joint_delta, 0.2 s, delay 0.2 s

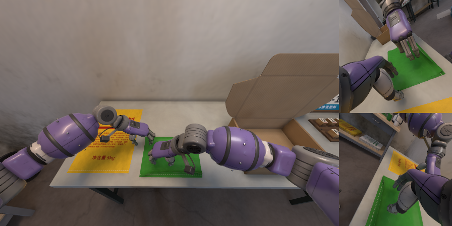R joints 64 36 -77 117 53 -55 -1, 340 30 877, 0 0 -100, 23 97 0, 50, tips 15 14 125, 24 79 125, 6 79 125, -10 40 66. L joints 54 45 -50 99 82 -63 -46, 433 124 876, 0 -1 -100, -17 99 -1, 49, tips 15 -14 125, 24 -78 125, 7 -79 125, -10 -40 66. Torso joints 490. Base. Head 0 46. Camera 134 0 1384, 70 0 -72, 0 -100 0

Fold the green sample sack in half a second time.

R539361452346584524362501t500500500i500500500m500500500r500500500 L524436475411526467375499t500501499m500500500r500500500 B500500500
